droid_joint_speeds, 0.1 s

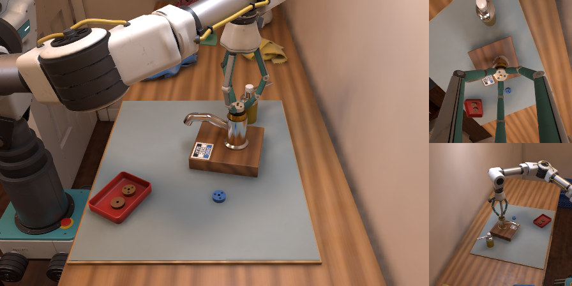R joints 123 33 -96 76 -76 98 -77, 652 -119 166, -1 0 -100, 51 -86 0, 25, tips 0 -17 199, 16 9 199, -17 11 199. Torso joints 172. Base. Camera 608 -860 654, -1 77 -63, 100 1 -1

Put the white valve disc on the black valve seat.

[0.00, 0.00, 0.00, 0.00, 0.00, 0.00, 0.00, 0.94, 0.000, -0.030, 0.000, 0.040, 0.030, 0.010, -0.050, 0.030, 0.010, 0.000, 0.000, 0.000, 0.00]
